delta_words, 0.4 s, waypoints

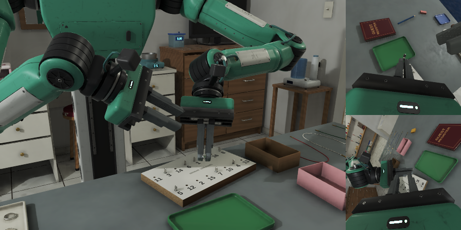R 1 176 541, 80 54 27, -13 59 -80, 24. L 60 261 564, -10 72 -68, -99 -4 11, 4. Camera 1151, 0 30 95, 100 1 0

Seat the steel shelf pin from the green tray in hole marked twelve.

R right 27 down 35 away 19 tipaway 2 cw 2 tipleft 2 L left 8 up 11 away 31 tipnear 9 cw 6 tipright 1 close 4
